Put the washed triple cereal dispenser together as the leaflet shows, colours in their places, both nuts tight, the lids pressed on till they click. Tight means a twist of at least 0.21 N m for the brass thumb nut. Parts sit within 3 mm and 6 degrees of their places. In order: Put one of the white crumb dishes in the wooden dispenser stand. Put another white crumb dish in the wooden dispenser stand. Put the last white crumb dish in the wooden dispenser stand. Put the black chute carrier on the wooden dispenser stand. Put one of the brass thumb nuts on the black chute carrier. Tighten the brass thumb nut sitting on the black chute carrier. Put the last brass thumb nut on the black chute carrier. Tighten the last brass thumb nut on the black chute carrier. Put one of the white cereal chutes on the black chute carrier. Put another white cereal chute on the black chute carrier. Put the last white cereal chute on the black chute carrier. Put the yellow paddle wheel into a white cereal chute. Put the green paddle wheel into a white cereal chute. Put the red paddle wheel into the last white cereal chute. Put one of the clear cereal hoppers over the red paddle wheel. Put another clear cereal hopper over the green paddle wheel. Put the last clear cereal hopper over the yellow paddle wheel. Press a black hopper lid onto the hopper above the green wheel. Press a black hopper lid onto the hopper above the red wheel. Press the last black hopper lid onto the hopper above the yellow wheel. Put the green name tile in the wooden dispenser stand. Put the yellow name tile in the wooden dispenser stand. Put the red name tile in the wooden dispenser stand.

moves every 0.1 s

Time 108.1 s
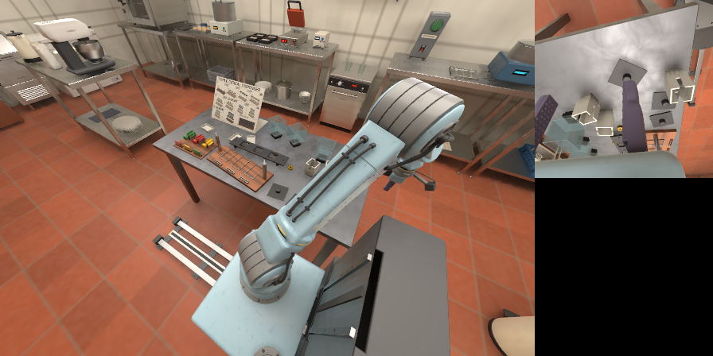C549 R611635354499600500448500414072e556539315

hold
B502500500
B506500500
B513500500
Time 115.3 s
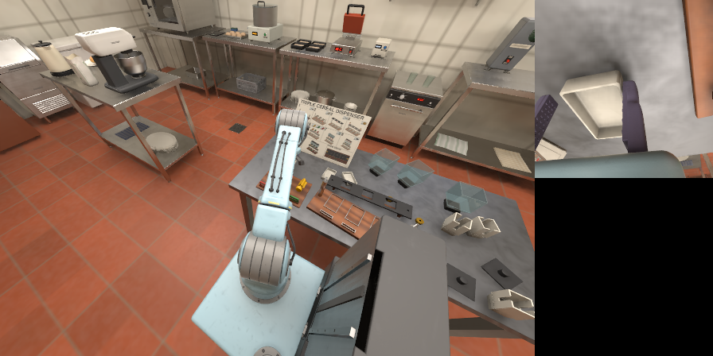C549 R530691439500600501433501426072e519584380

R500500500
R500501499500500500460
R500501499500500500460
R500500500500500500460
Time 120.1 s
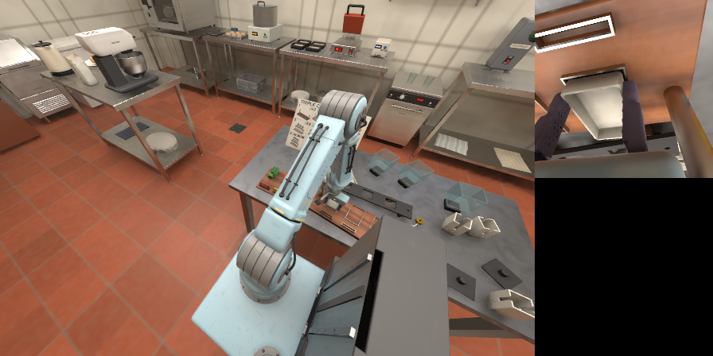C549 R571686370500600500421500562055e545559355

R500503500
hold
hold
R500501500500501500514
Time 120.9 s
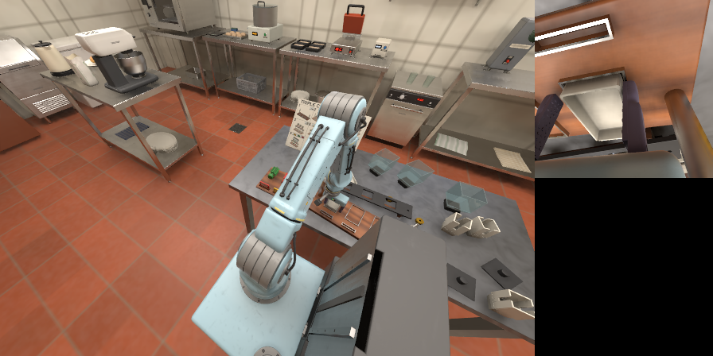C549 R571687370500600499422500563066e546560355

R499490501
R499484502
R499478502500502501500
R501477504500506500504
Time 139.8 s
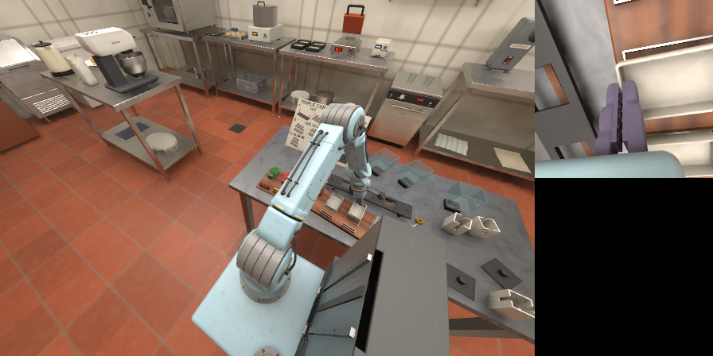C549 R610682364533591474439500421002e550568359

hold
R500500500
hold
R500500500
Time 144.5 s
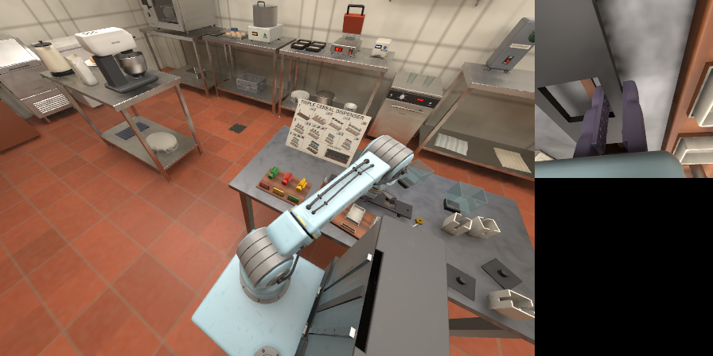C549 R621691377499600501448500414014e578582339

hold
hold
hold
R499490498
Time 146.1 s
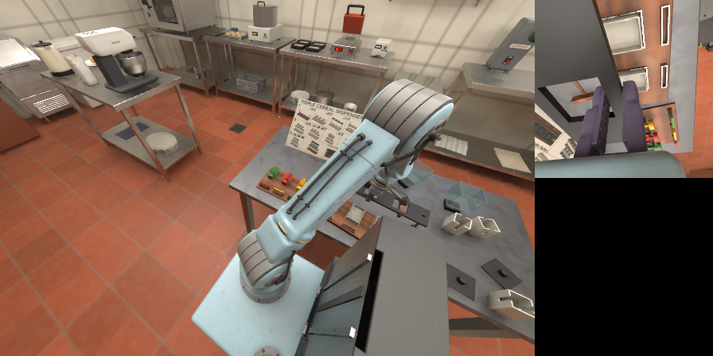C549 R599652351500600501439501420014e556540319

R484503483500502500500
R492502491
R498500497500501500500
hold
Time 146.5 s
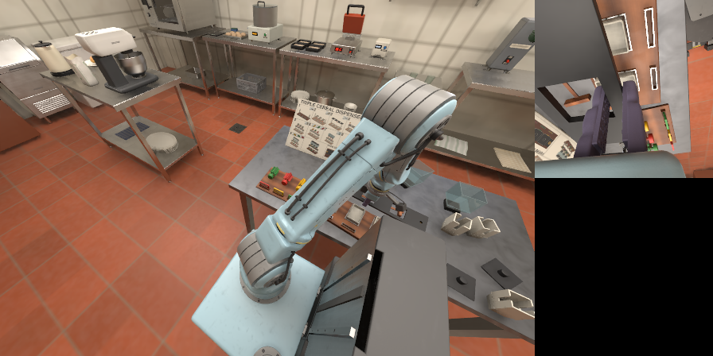C549 R596653348500600500438500422014e554538317

hold
R499503500
R500507501
R500508501
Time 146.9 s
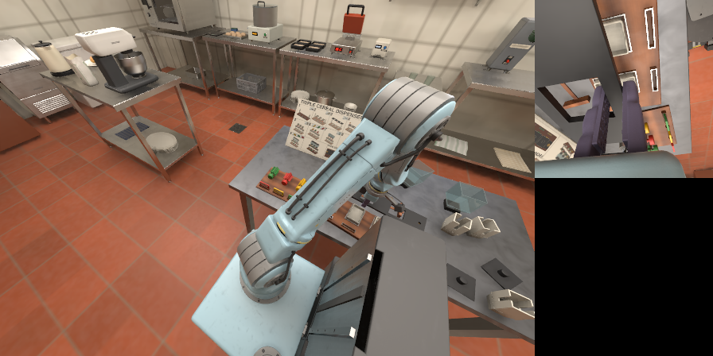C549 R596655348500600500438500422014e555539318

R500507501
R500509500
R500511500
R500511500
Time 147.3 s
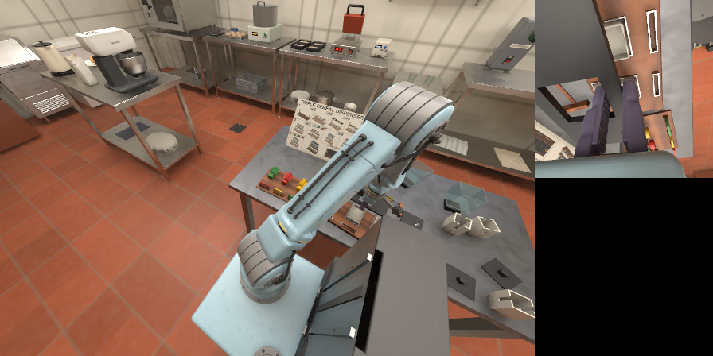C549 R596659348500600500438500422014e557541319

R500510500
hold
R500501500
hold
hold
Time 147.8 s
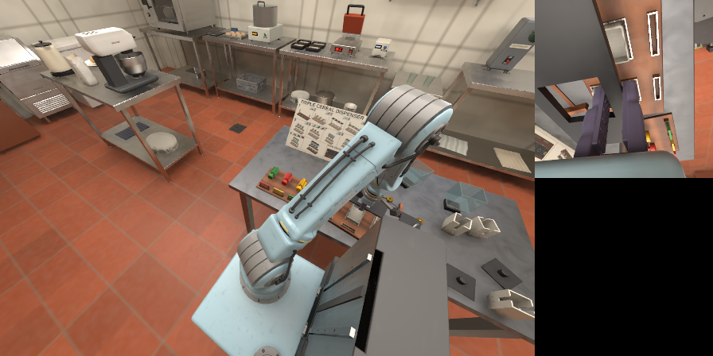C549 R596662348500600500438500422014e559543320

R500500500500500500514
R500500500500500500510
hold
hold
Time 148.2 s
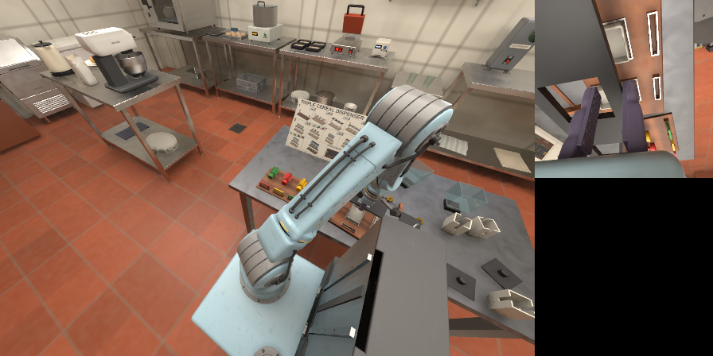C549 R596662348500600500438500422024e559543320

R500499500
R500495499
R499490499
R499481499
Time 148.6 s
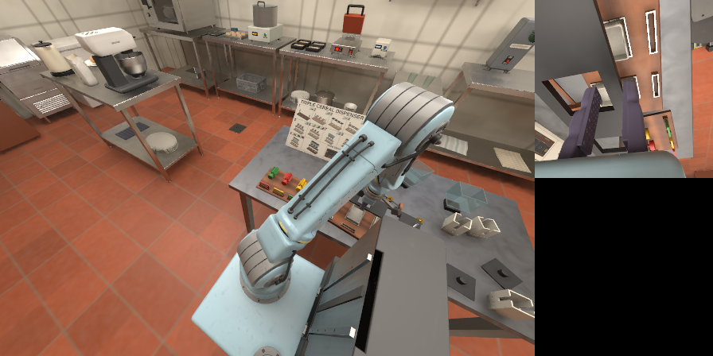C549 R596659348500600500438500422024e557542319

R499474500500500500522
R500474500
R500480500
R500490500
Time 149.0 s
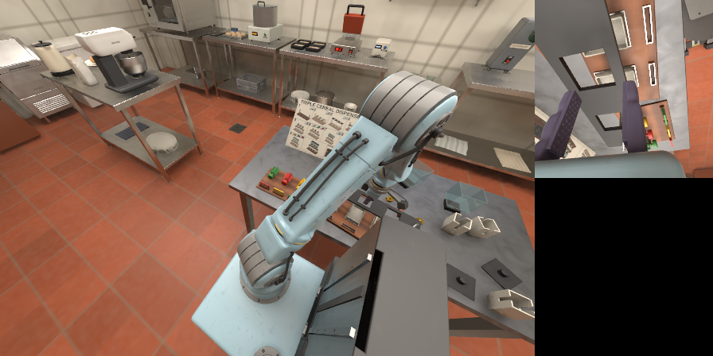C549 R596649348500600501438500422046e552536316

R500496500
hold
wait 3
B498500500
B491500500
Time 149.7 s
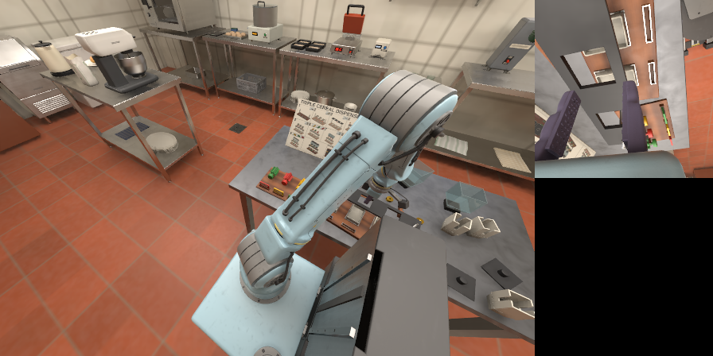C549 R596648348500600500438500422046e552536316

B479500500
B468500500
B458500500
B451499500
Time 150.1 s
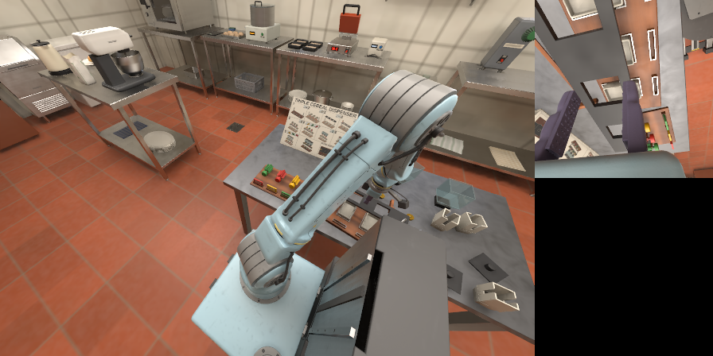C549 R596648348500600500438500422046e552536316

B444499500
B440500500
B437500501
B436499501
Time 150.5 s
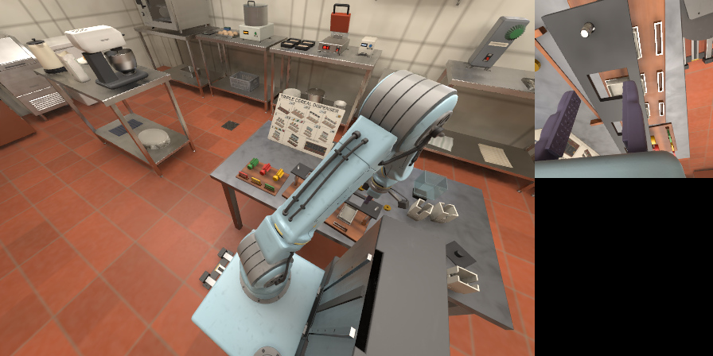C549 R596648348500600500438500422046e552536316

R500500500 B436499500
B439500500
B444500500
B451499500
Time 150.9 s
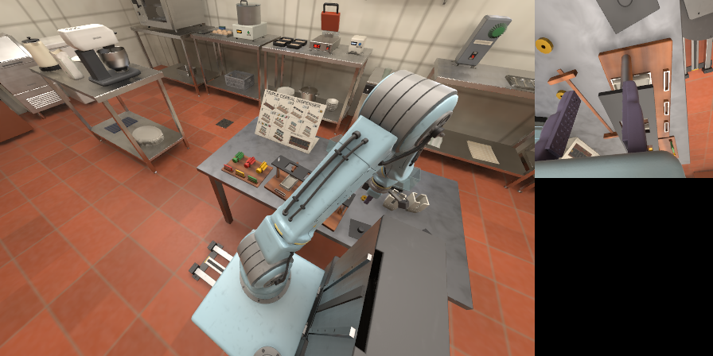C549 R596648348500600500438500422046e552536316

B459499500
B468500500
B479500500
B489500500
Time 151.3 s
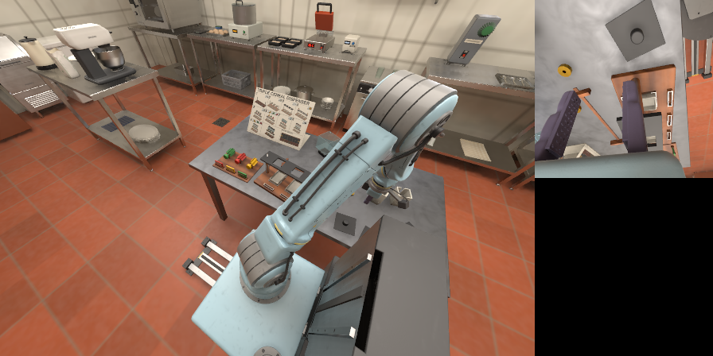C549 R596648348500600501438500422046e551536316

hold
hold
hold
hold
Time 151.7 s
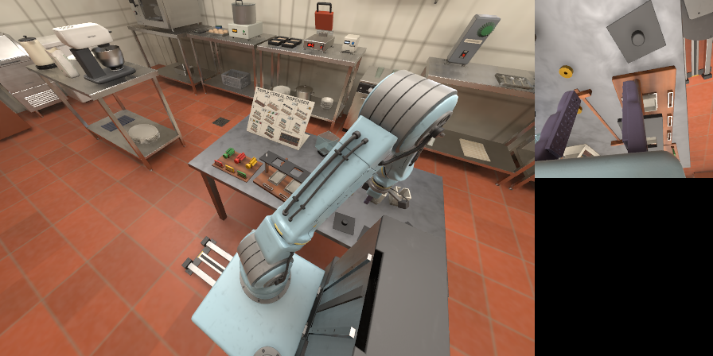C549 R596648348500600500438500422046e552536316

R500501501
R502508508500501500500
R504516517500502500500
R507524527500503500500
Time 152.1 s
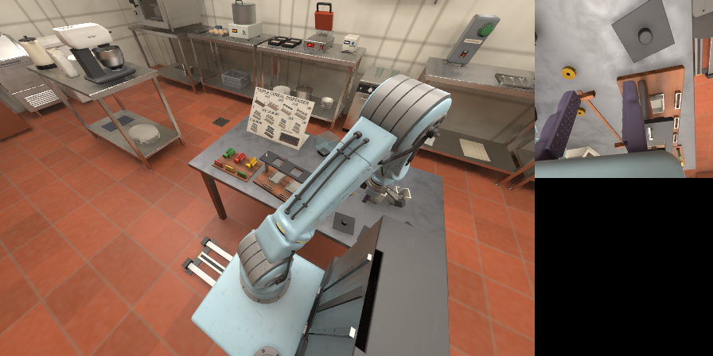C549 R597653353500600500436500423046e554539319

R508530533500504500500
R508533535500504500500
R508533536500504499500
R509534537500504499500
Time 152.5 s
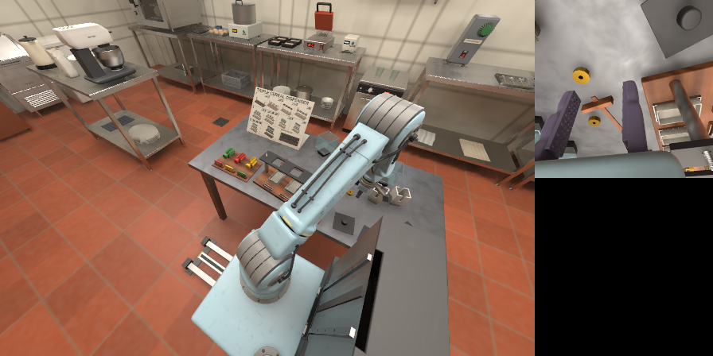C549 R600667368500600500432500427046e560551332

R509534537500504500500
R508533536500504500500
R507530533500504499500
R506524526
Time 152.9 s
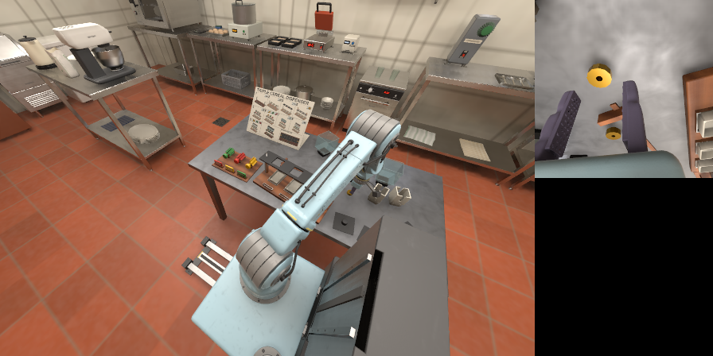C549 R604681383500600499428499431046e564567345

R505517519501502500500
R503508509
R500502503
R500500500500500499500
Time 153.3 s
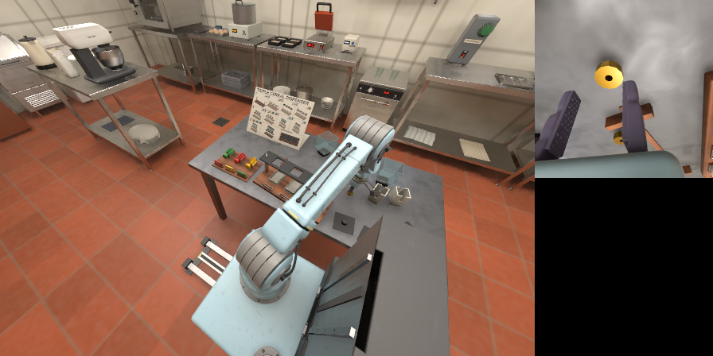C549 R604684387500600500427500432046e565573348

hold
R500500500
hold
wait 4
R498510501
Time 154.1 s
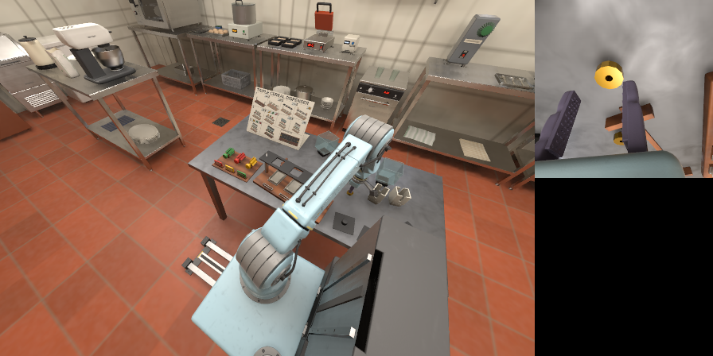C549 R605685386500600500427500432046e565573348

R498519502
R499521503
R501516502
R501509501
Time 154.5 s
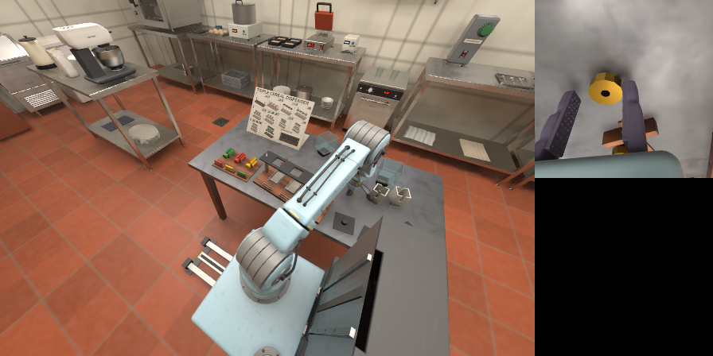C549 R604692387500600500427500432046e567578351

hold
hold
R500500500500500500460
R500500500500500500460
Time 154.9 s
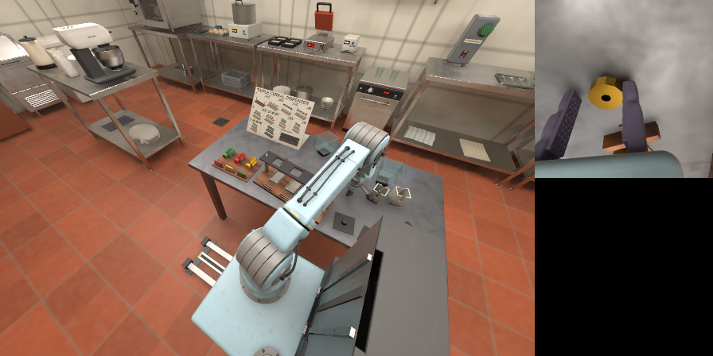C549 R604693387500600500427500432041e567579351

R500500500500500500460
R500499500500500500464
hold
hold
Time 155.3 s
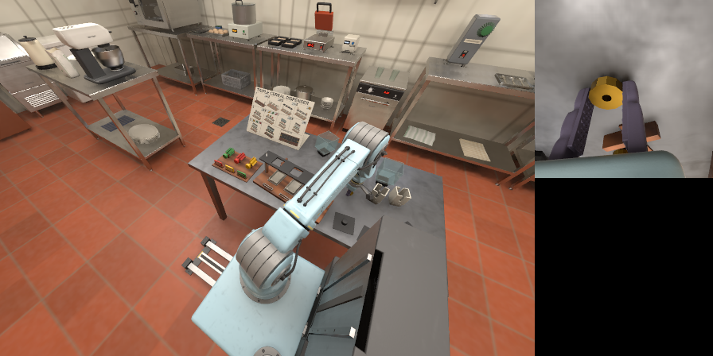C549 R604693387500600500427500432030e567579351

hold
hold
R495492502500497500500
R489484504500493500500
R477478508500488500500
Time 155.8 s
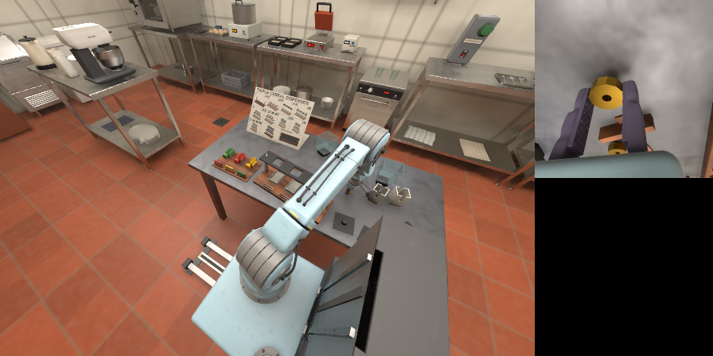C549 R602690388500600500430500429030e565576350

R468477511500483500500
R461475514500479500500
R458473515500477501500
R457472515500476501500
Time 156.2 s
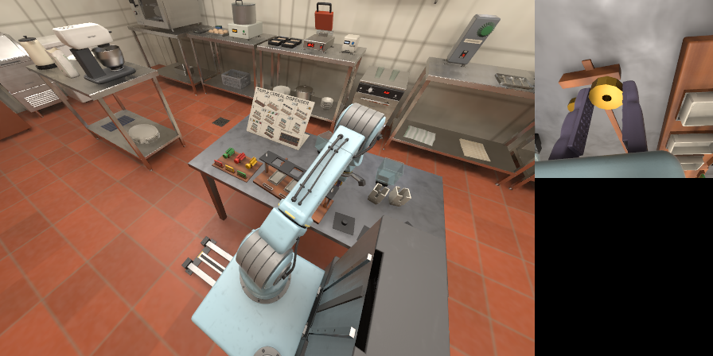C549 R586679394500600500454500411030e556564351

R458473514500477500500
R458473515500477500500
R458473515499477500500
R457472515499477500500
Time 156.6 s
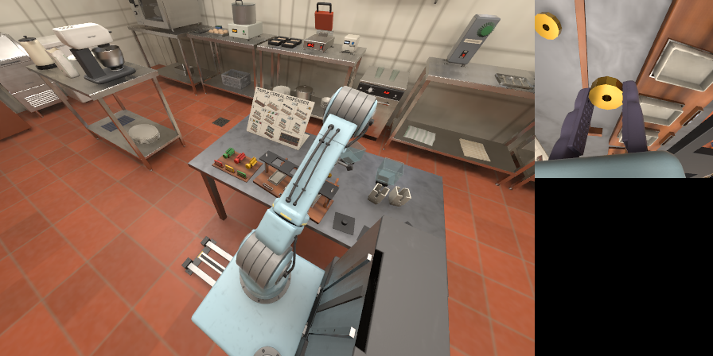C549 R568667400500600500488500401030e546554350

R457472515500477500500
R458473515500477501500
R457475515500476501500
R455480516500476500500
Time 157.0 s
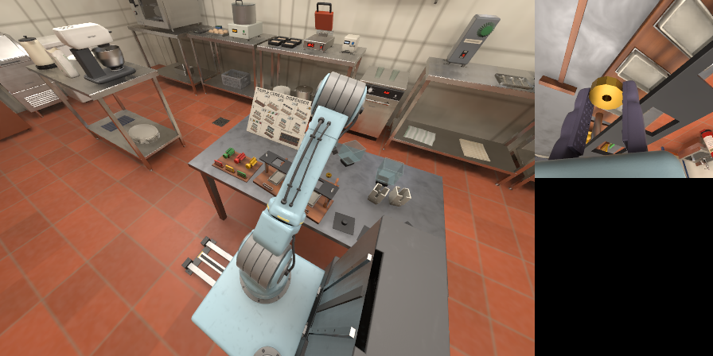C549 R549655406500600500523500403030e537547349

R452484517500474500500
R451490517500473500500
R451494517500473500500
R451496517500474500500
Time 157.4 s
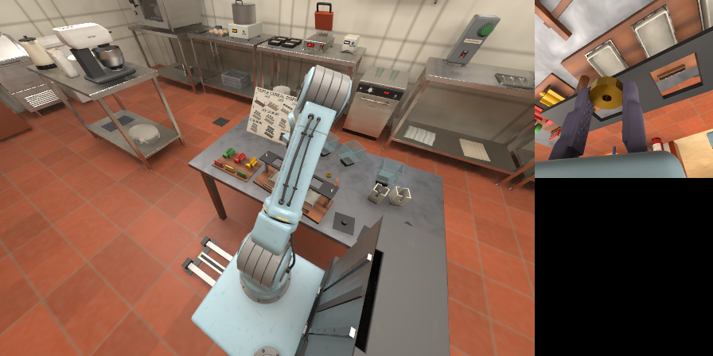C549 R528650413500600500560500420030e529545352

R451496518500473500500
R453496517500474500500
R455497516500476500500
R464497513500481501500
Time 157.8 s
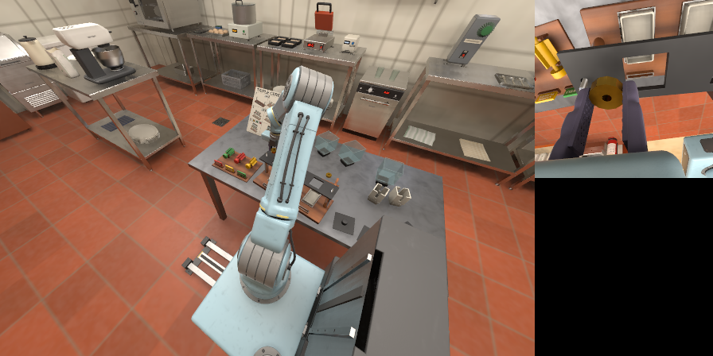C549 R507649421500600500586500449030e521548357

R475498508500487501500
R487499504500493500500
R495500501500497500500
hold
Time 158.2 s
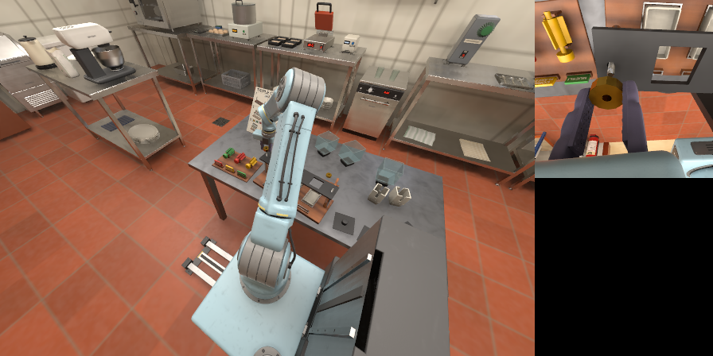C549 R500648423500600500592500460030e519549359

hold
R500505500
R501510500499499500500
R501511500
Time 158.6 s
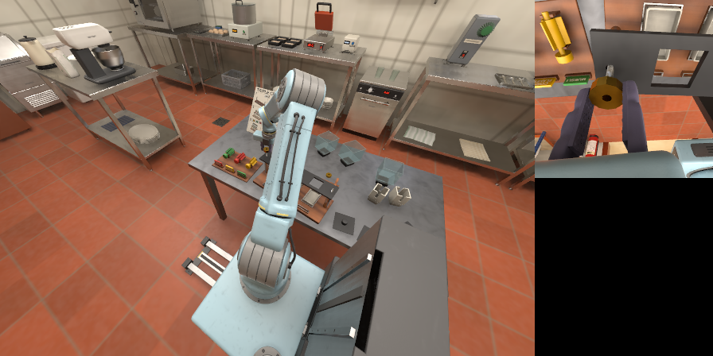C549 R500650423500600499592500461030e519550360

R500510500
R500508500
R500507500
R500508500
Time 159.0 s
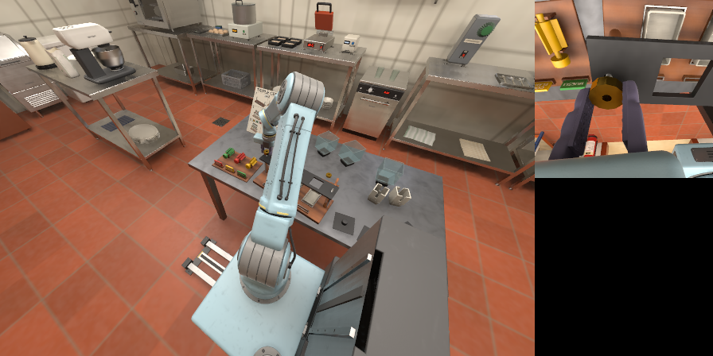C549 R500654423499600499592500461030e519552362

R500509500
R500506500
hold
hold
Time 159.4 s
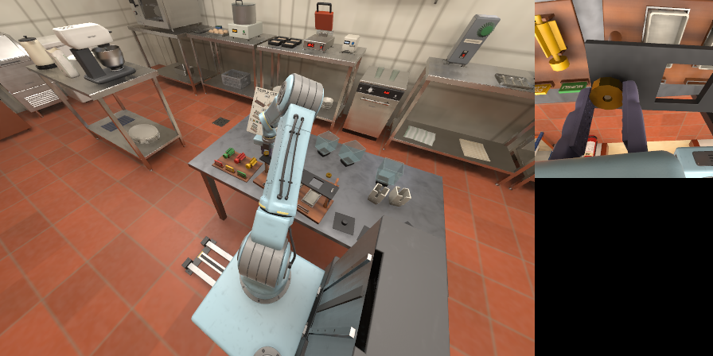C549 R500656423499600499592500461029e519553363

R500502498500514500500
R498502497500530500500
R496502496500544500500
R495502496501552500500
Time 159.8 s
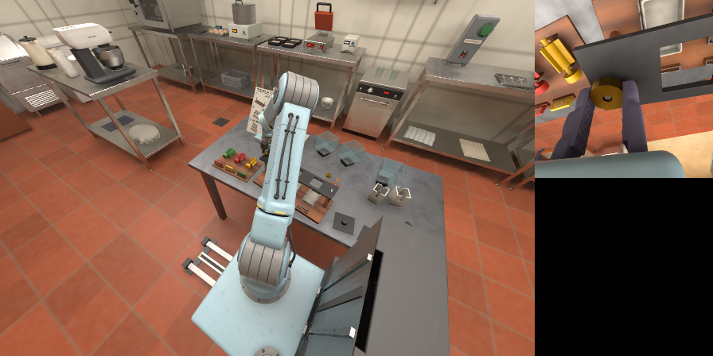C549 R499656422499600499570500429029e515552363

R494502497501556500500
R493501499501557500500
R493501500501557500500
R493501502501556500500
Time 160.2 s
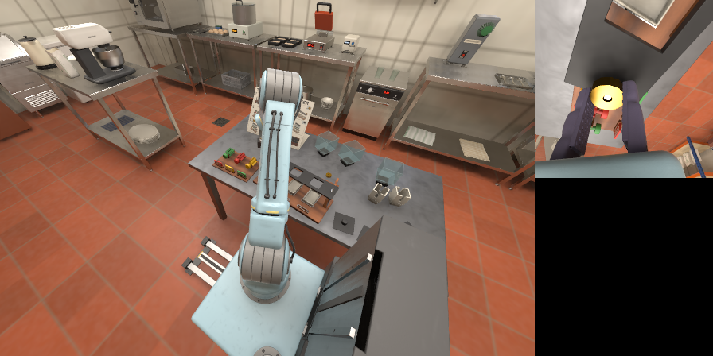C549 R496656421499600500494500400029e505549362

R493501504501556500500
R494501505501557500500
R495501506501558500500
R496501507501557500500
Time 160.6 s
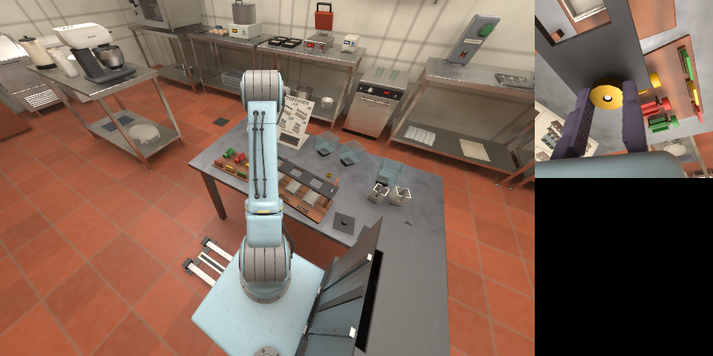C549 R494657423500600500421500439029e494550363

R497501508501557500500
R499501508501557500500
R501501508501556500500
R502501508501557499500
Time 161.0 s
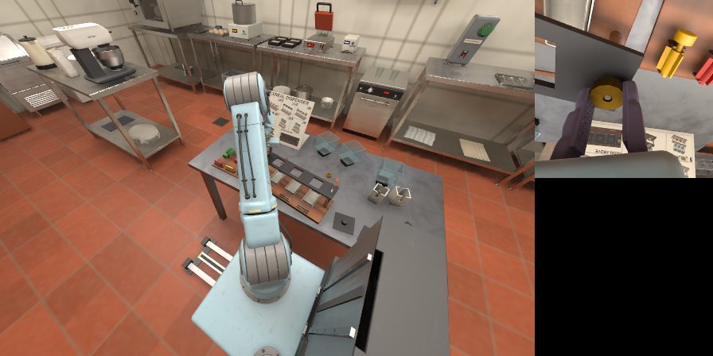C549 R493657426500600500402500518029e484552364

R504501508501557499500
R505501507501557500500
R506501506501558500500
R507501504500558499500
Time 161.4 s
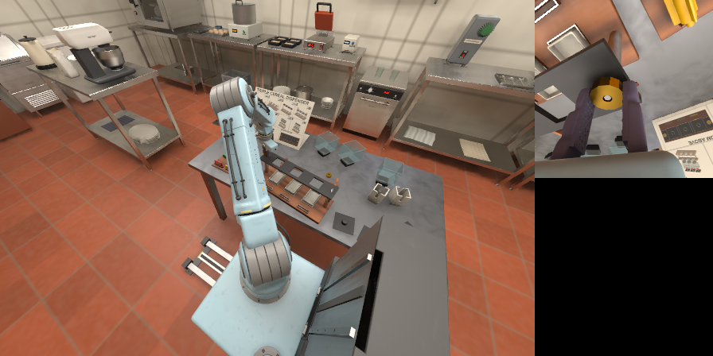C549 R495657428500600500450501586029e475557366

R507501503500556500500
R507501501501556500500
R507501499500556499500
R507501498500557500500
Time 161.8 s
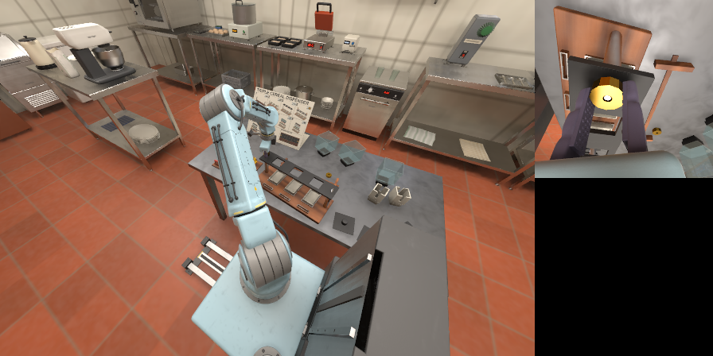C549 R498657428500600499531501595029e467562367

R506501496500558500500
R505501495500557499500
R504501494500556499500
R502501493500556500500
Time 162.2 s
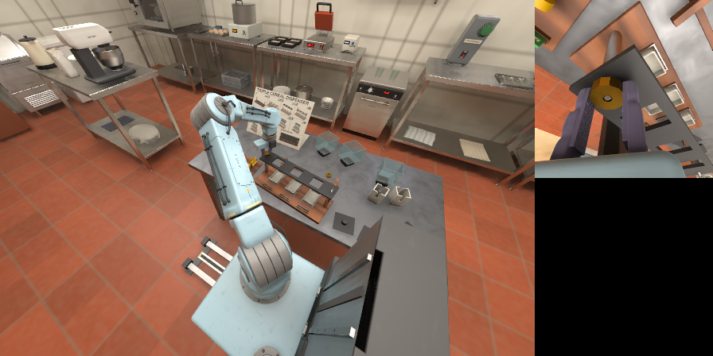C549 R500657426499600499592501540029e459569367

R501501493500558500500
R499501493500555499500
R498501495500544499500
R498501496500530500500
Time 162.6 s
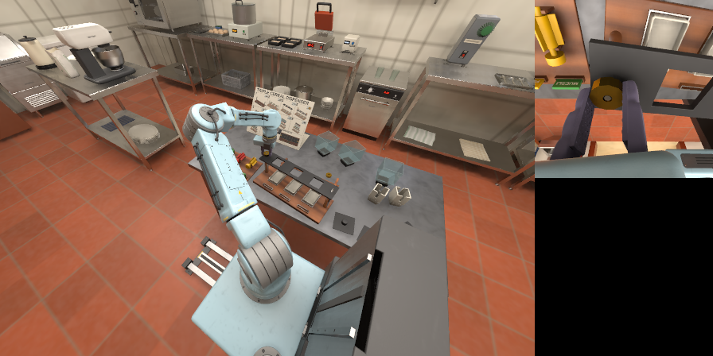C549 R500657423499600499593501464029e451576367

R499501498500516500500
hold
hold
R500501500500500500515
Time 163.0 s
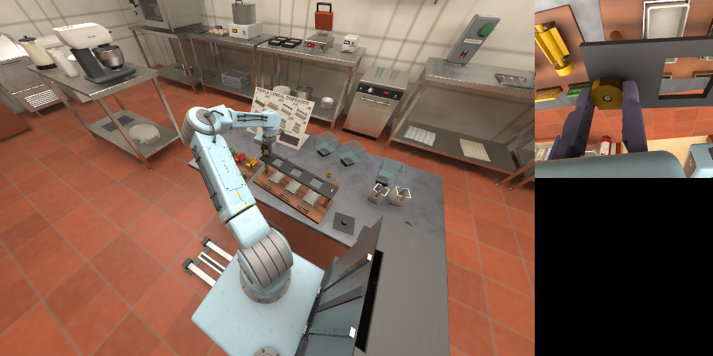C549 R500657423499600500587501451029e449578367

hold
hold
hold
R500500500
